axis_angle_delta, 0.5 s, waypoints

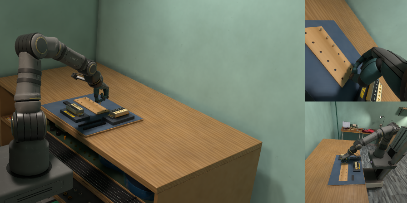R 510 206 55, 0 0 -100, 99 17 0, 0, tips 14 33 90, 16 46 92, 6 37 58. Base. Camera -618 -1243 843, 65 66 -38, 73 -67 10

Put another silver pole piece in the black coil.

position: -9.1 1.8 1.9; rotation: -0.09 -0.11 0.99 0.4; thumb: 0.0 0.2 -0.1; index: 0.1 -0.2 -0.1; middle: 0.0 0.0 0.0
base: 0.0 0.0 0.0
